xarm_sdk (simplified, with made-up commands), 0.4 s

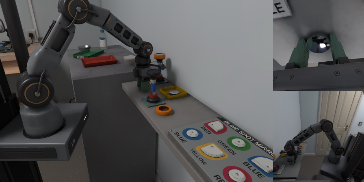R 451 259 18, -1 0 -100, 38 -93 0, 45. Base. Camera 445 -630 394, -3 91 -41, 100 2 -2
arm.set_servo_cartesian([451.4, 259.2, 17.7, -179.9, 0.4, 22.3])
arm.set_gripper_position(411)
base.move(0.0, 0.0, 0.0)

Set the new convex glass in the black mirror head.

arm.set_servo_cartesian([452.2, 256.8, 92.1, -179.9, 0.3, 22.3])
arm.set_gripper_position(375)
